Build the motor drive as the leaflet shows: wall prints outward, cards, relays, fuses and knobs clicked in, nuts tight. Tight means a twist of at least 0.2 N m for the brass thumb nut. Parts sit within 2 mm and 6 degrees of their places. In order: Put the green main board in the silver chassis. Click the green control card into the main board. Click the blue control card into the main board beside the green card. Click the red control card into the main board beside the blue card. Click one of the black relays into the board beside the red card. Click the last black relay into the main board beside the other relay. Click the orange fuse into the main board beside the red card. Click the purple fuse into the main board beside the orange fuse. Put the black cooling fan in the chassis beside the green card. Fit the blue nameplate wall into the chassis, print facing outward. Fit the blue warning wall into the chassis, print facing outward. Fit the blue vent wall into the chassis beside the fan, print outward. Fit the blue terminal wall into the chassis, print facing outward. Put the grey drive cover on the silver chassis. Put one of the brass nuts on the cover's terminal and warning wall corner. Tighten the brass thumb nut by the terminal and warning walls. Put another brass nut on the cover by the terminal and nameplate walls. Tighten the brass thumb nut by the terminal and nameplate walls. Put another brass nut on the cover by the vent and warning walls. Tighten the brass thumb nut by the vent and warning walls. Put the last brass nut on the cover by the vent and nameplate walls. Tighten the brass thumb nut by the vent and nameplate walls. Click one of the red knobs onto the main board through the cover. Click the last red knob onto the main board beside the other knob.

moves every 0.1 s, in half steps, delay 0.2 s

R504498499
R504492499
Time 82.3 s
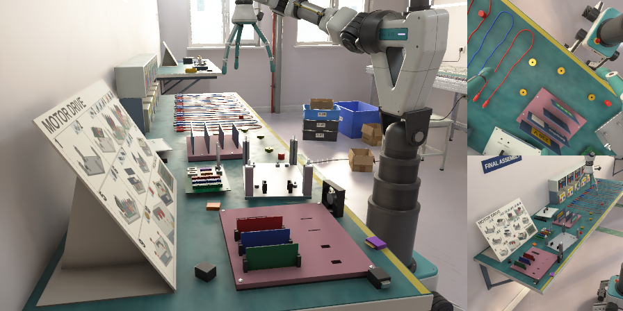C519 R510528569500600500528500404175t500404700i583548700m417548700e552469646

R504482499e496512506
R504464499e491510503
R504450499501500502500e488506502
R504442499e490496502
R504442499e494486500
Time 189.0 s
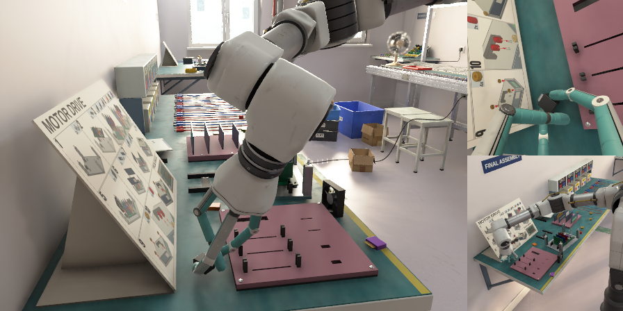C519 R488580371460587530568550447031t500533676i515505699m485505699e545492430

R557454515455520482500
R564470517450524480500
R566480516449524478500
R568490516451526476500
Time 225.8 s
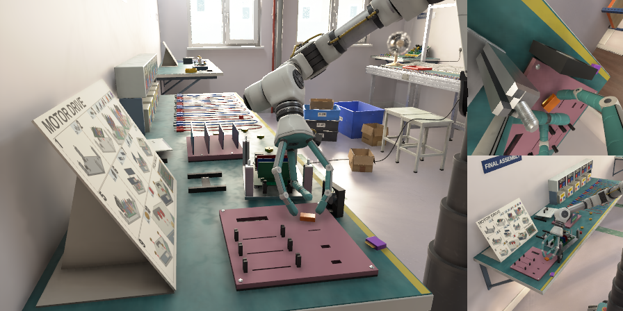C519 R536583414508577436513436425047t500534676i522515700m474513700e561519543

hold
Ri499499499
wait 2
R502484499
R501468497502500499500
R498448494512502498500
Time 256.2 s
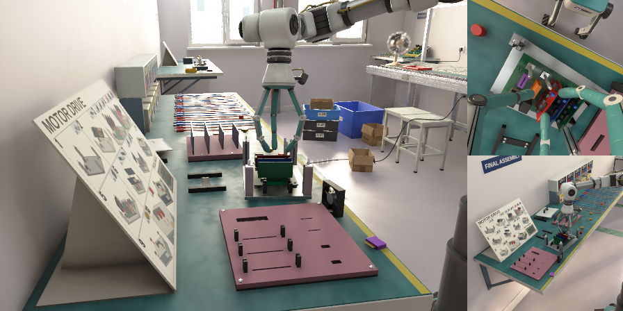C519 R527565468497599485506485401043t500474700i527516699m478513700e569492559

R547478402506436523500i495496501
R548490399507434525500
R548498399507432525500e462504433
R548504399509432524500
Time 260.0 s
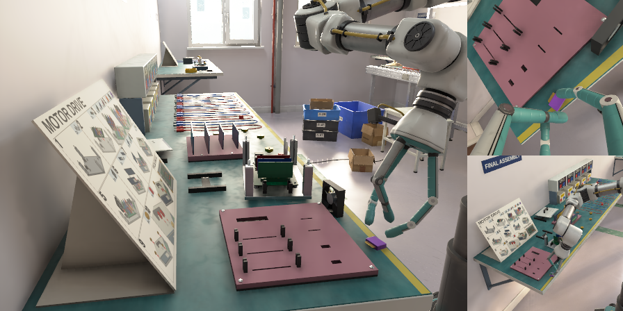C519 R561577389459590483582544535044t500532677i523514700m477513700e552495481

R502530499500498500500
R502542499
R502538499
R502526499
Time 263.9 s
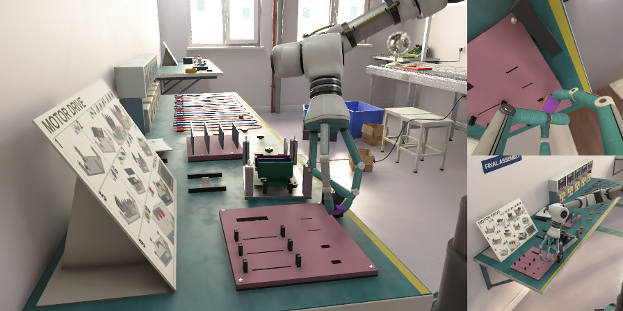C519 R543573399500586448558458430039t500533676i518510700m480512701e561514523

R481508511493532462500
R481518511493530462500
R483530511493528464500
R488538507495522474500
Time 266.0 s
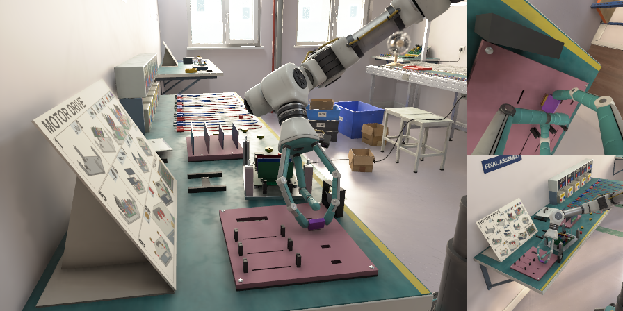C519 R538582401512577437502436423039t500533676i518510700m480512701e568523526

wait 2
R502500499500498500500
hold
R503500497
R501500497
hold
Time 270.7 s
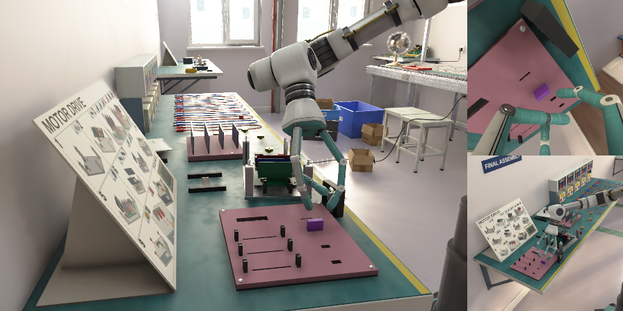C519 R537574402506583444551449430046t500533676i524514700m477513700e564516526

R504494488520392561500
R502494489521382558500
R502496489523378556500
R502494489523374551500
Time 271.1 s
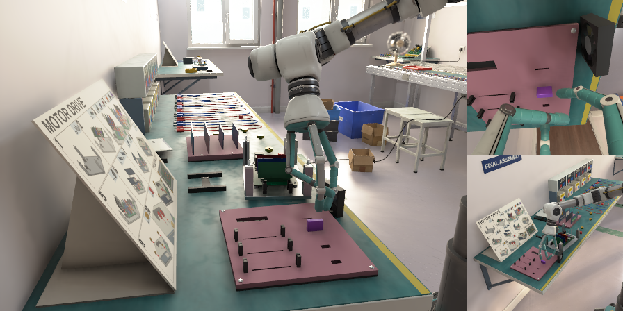C519 R537574401505590457593480469046t500533676i524514700m477513700e558510520

R505494490524372547500
R504494488523370540500
R504496488523370534500
R502496489525370527500
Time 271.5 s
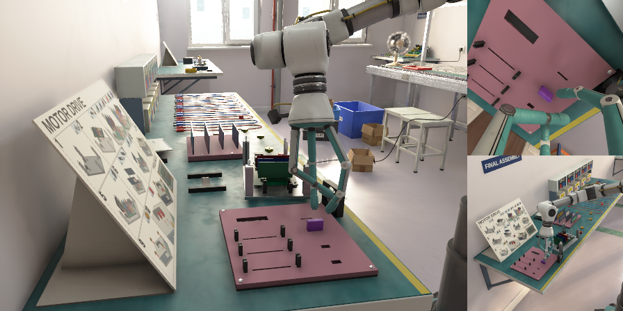C519 R537574401504596473591508542046t500533676i524514700m477513700e553502509

R503496490525372523500
R503496490523382517500
R503496490519398512500
R504496492515422507500
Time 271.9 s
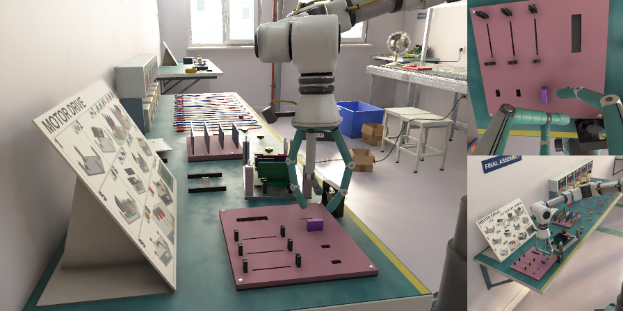C519 R537574400502599490534509594046t500533676i524514700m477513700e550495497

R502498495512446504500
R503498497507470502500
R502498499503486501500
hold
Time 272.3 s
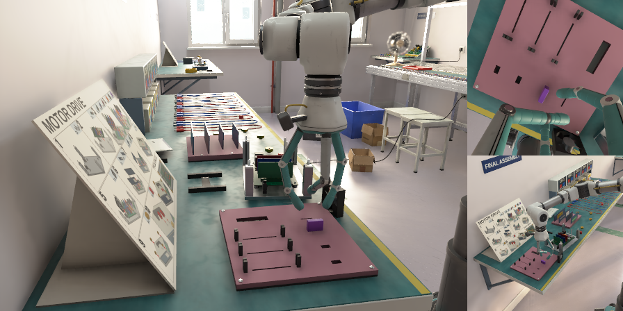C519 R537574400500600500489500599046t500533676i524514700m477513700e549491488

hold
hold
R504504499t500469517i492495500m508496500
R502512499t500451523i492496500m507496500
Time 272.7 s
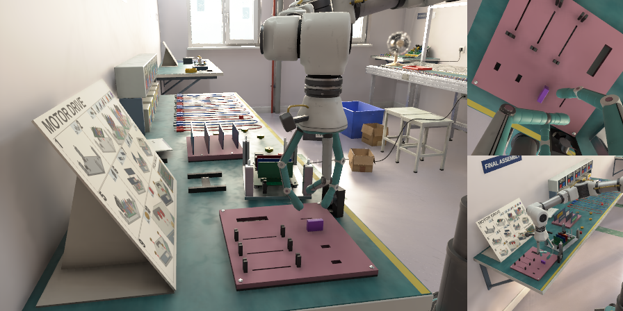C519 R537574400500600500485500599046t500533676i524514700m477513700e549490487

R502518499t500454519
R502518499i498499500
R502522499
R502524499
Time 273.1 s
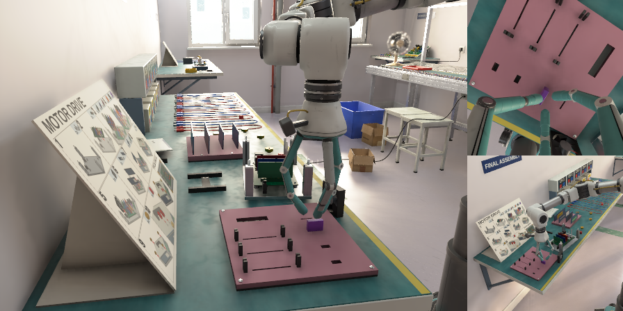C519 R537576400500600500485500599022t500485699i516510700m484510700e550491487

R502520499
hold
hold
hold
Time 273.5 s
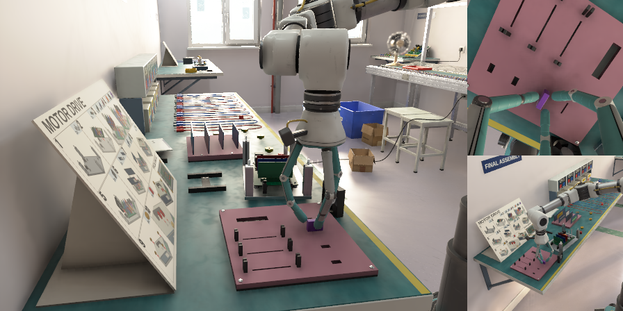C519 R537580400500600500485500599024t500482699i516509700m484510700e550493487

R504498499t500502500i497498500m503498500
R503498497t500504500i495497500m504497500
Rm505497500
Rt500504500i495497500m505497500
Rt500504500i495497500m505498500
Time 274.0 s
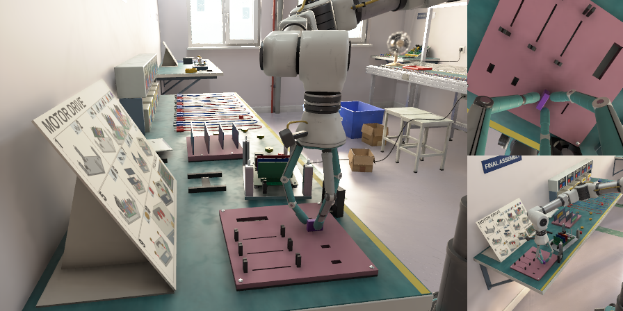C519 R537580400500600500485500599017t500485699i513507700m487507700e550493487

Rt500500501m505497500
Rt500499500i495497500m500500499
Rt500513495i485491493m515491493
Rt500527488i471483484m529482484
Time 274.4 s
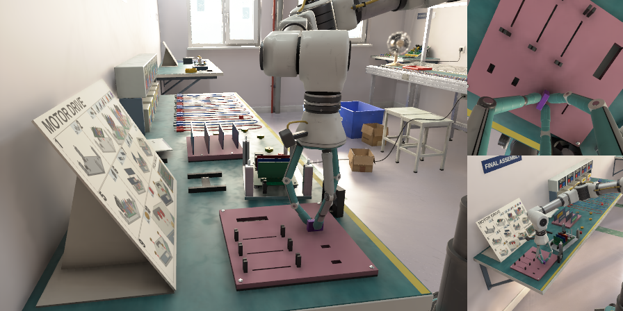C519 R537580400500600500485500599010t500486700i509506700m491506700e550493487

Rt500536483i461476473m540476475
Rm537476476
R504496499t500532485i464475475
R502480499i464476475m537476476
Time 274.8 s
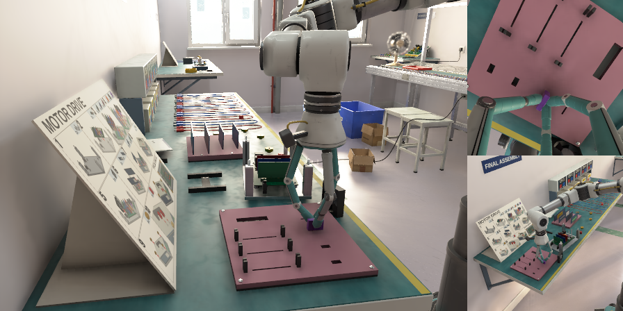C519 R537580400500600500485500599003t500489698i503505698m496505697e550493487

R503460501
R499440515500502500500
R499430532
R495432555500504500500
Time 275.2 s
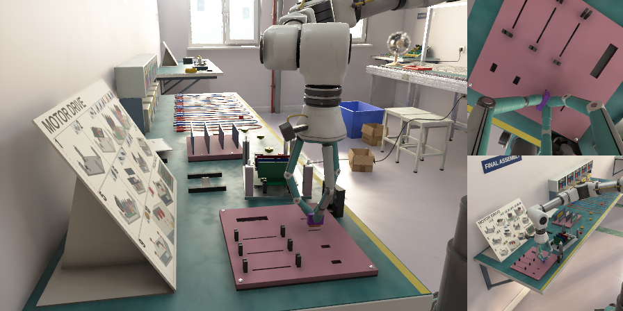C519 R537577400500600500486500599002t500489697i503505698m496505697e550492487

R493444573
R491458584500504500500
R490468589499504498500
R491474591499504498500
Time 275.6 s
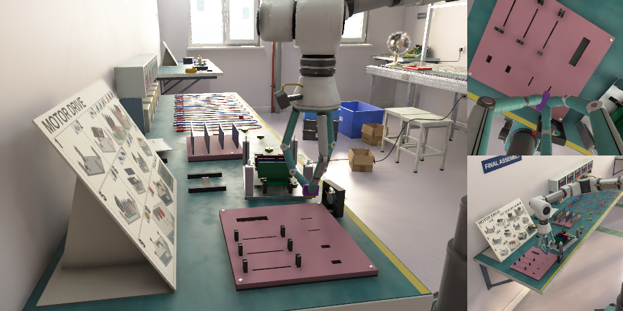C519 R536566410499600500488500599002t500489697i503505698m496505697e548487496

R490478595500506500500
R488480607500506500500
R487480620500506500500
R483480634499506498500
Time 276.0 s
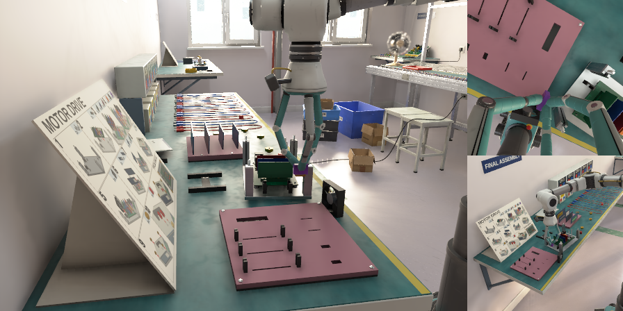C519 R534562426500600499490501600002t500490697i502505698m496505697e548484513

R483480640499508498500
R486480629
R488482613500506500500
R490486595e539482582
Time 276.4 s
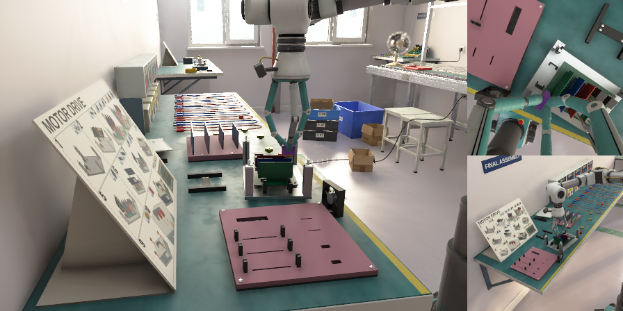C519 R530559449500600498495502600002t500490697i502505698m496505697e552482534

R491492584500504500500e537484572
R490496578502504499500
R492504576502504499500
R492518571502504499500
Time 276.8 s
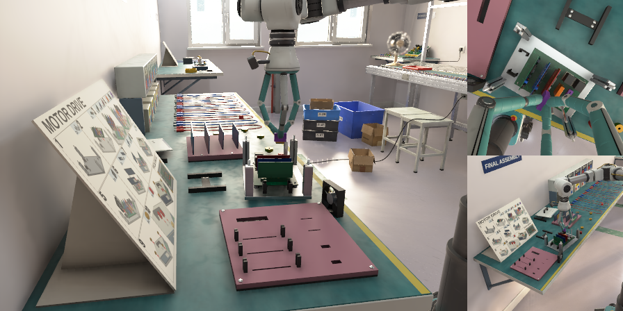C519 R528557466500600497497503600002t500490697i502505698m496505697e559479550

R495534562500504500500
R496556542
R499570522
R500568506
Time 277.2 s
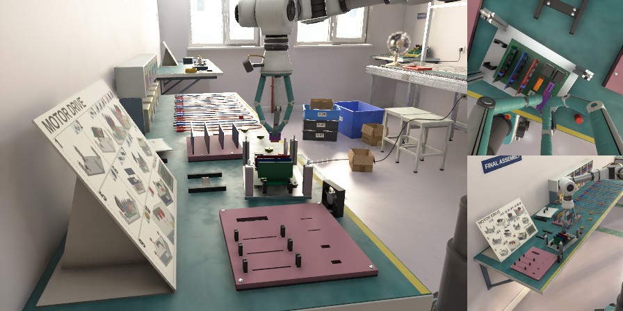C519 R527561479500600498500502600002t500490697i502505698m496505697e565479558

R502554499
R504530499
R504512499
hold
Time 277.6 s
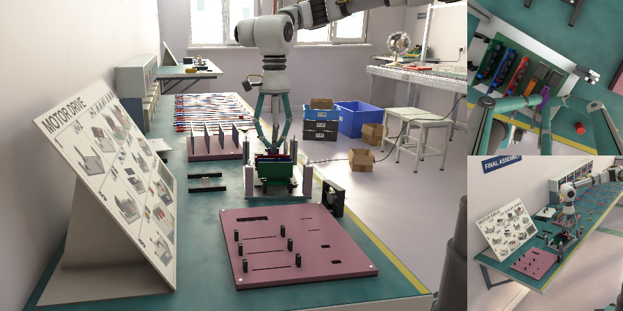C519 R526572480501600498500502600002t500490697i502505698m496505697e567483559

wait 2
R500498496
R499500496503502501500
hold
R501502497
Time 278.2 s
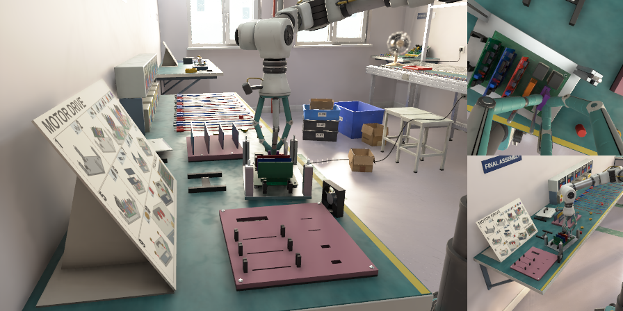C519 R526573480500600498500502600002t500490697i502505698m496505697e567483559

R501502497
R503504497
R502508499
R504512499
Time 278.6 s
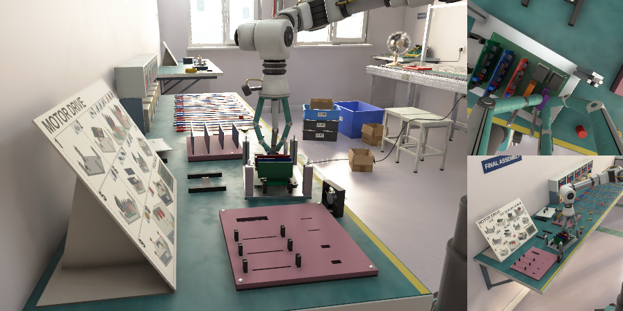C519 R526574480500600499501501600002t500490697i502505698m496505697e566484558

R504514499
R504516499
hold
R504514499
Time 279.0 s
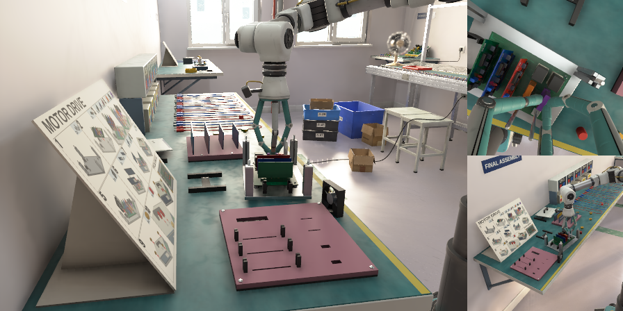C519 R526575480500600499501501600002t500490697i502506698m496505697e566484558

hold
hold
R504522499
R504530499
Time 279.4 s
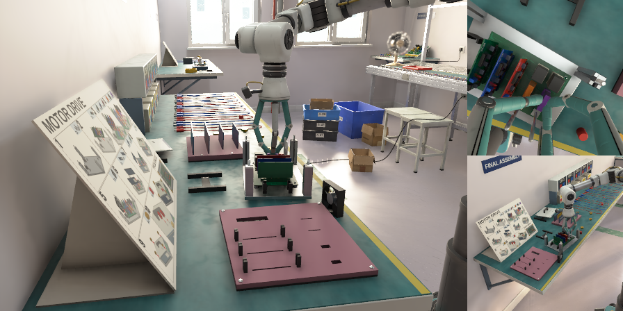C519 R526576480499600499501502600002t500490697i503506698m496506697e566484558

R504530499t500531486
hold
hold
R504516499
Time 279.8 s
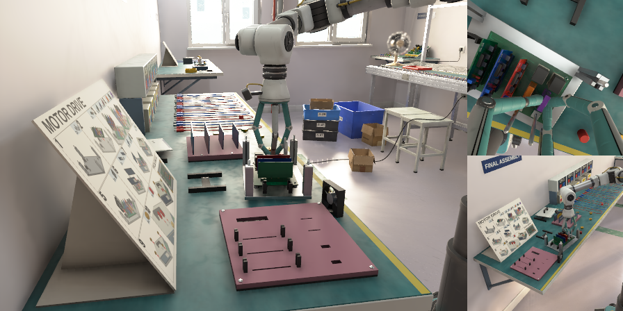C519 R526577480499600498501502600003t500491697i503506697m497506697e566485558

R504510499500500500500
R502504499
R502498499
hold
R503498497
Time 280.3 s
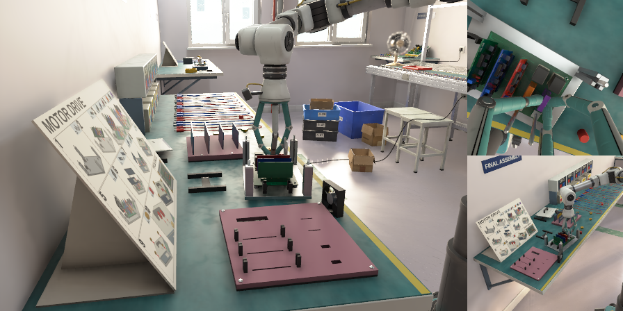C519 R526577480499600499501501600003t500491697i503506698m497506697e566485558

hold
hold
Rt500516494i481486490m519487490
Rt500499500i500500501m500500501
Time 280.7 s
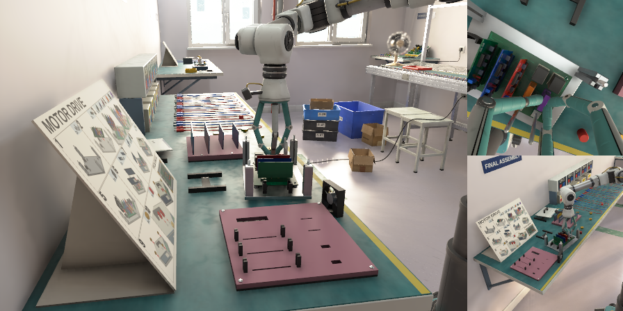C519 R526576480499600499501501600003t500491697i503506698m497506697e566485558

Ri501500500m499500500
R502500499t500499500i501500500m499500500
Rt500499500i501500499m499500499
hold
Rt500499500
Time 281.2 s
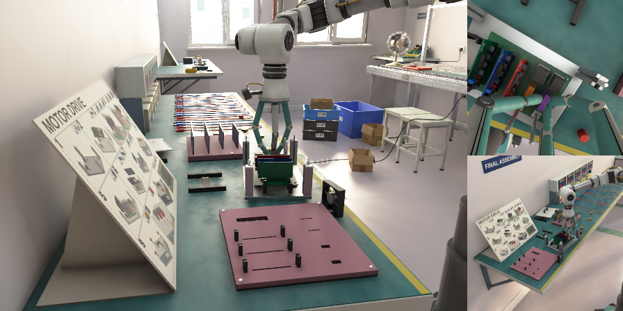C519 R526576480499600499501501600008t500488697i505508699m495508698e566485558

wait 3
R504496499
hold
R502496499
R502496499
hold
hold
R502480499t500494501i508503501m492503501
R502460499t500490502i512504501m489504502
R504432499t500490502m489503502
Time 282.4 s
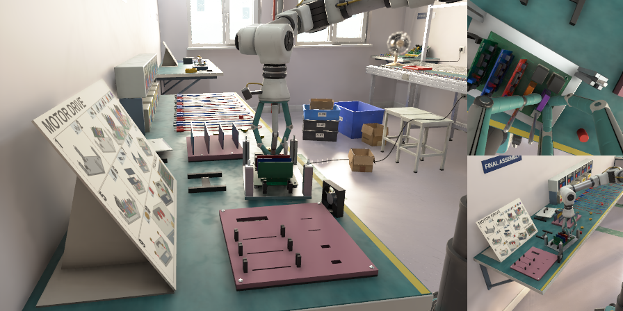C519 R526576480499600498501502600009t500487697i506508698m494508697e566485558

R505410496t500495501i507501500m493502501e499462509
R507386489500506500500t500500501i503500500
R511372479500512500500t500501500m498500500
R524374455500526500500
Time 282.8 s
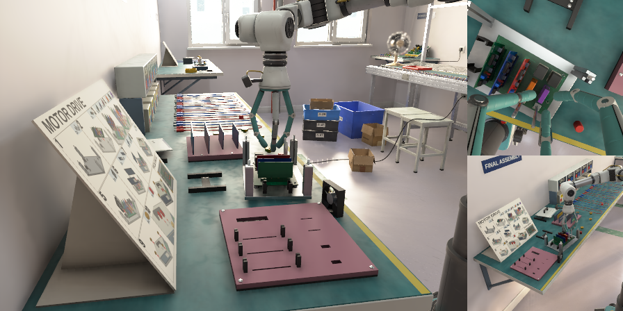C519 R526567480499600498501502600031t500476699i518512699m482511699e566481559

R538390429501542497500
R549428401501558497500
R559468382501570497500
R563506375501574497500
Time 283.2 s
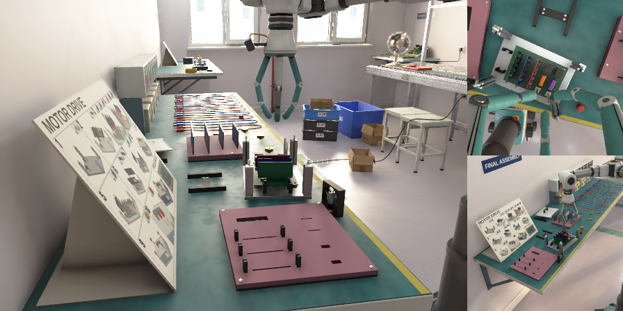C519 R529546474499600498514502599032t500477699i519511699m481511699e563474557

R563530375501576497500
R559544382502572499500e462528401
R554546393500566500500e470526407
R547540408500556500500
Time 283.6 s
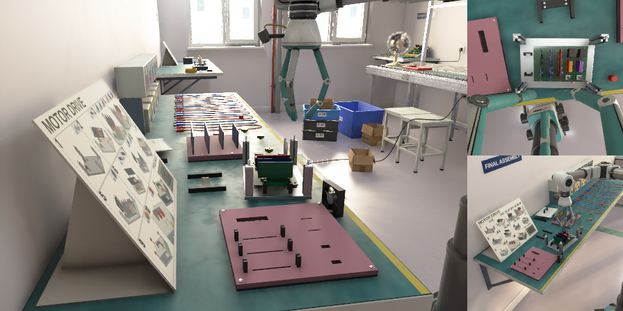C519 R539544453500600499554501584032t500477699i519511699m481511699e554476540

R541538421498548501500
R534538430498544501500
R533540434500540500500
R530548442500536500500
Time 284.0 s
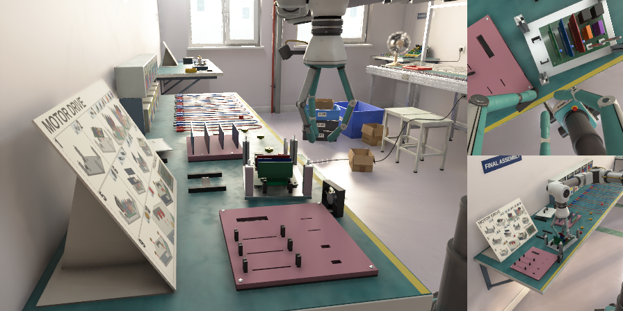C519 R547552436500600500580500560032t500477699i519511699m481511699e549480525

R526552450500530500500
R519552465500520500500
R512544481
R506528493
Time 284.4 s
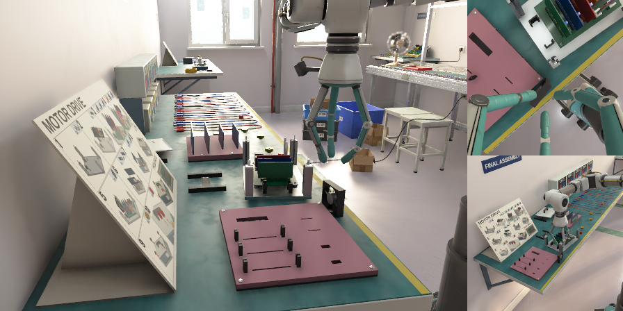C519 R552560426500600500591500541032t500477699i519511699m481511699e548486514

hold
R502502499
hold
hold
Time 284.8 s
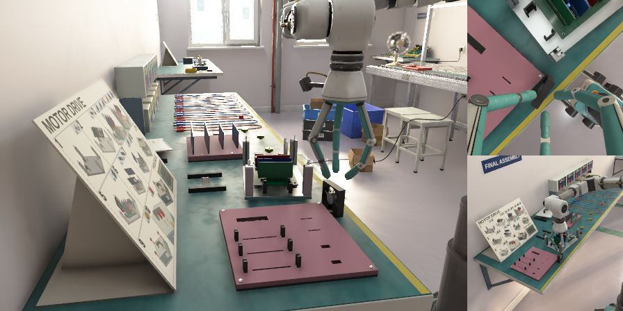C519 R553566424500600501593500537032t500477699i519511699m481511699e549489512

R504498499498510501500
R506498498498520501500
R506498500500526500500
R506498500500524500500
R506498498500516500500
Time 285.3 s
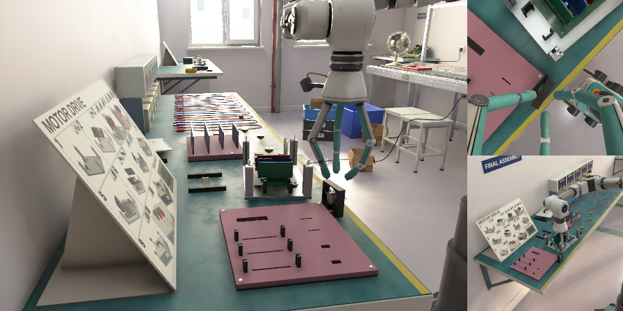C519 R553566424500600500595500532032t500477699i519511699m481511699e549490512

hold
hold
hold
R504498500500508500500
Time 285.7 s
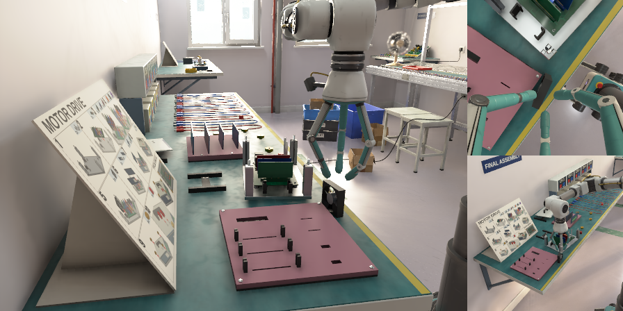C519 R553566424500600500598500521032t500477699i519511699m481511699e549490512

R506498500500516500500
hold
hold
hold
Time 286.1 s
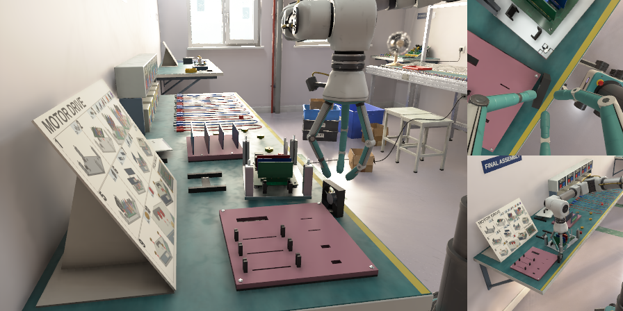C519 R554566424500600500599500516032t500477699i519511699m481511699e549490512

hold
R502498499503490501500
R500498500503482501500
R497498499503474501500
R497498499500476500500
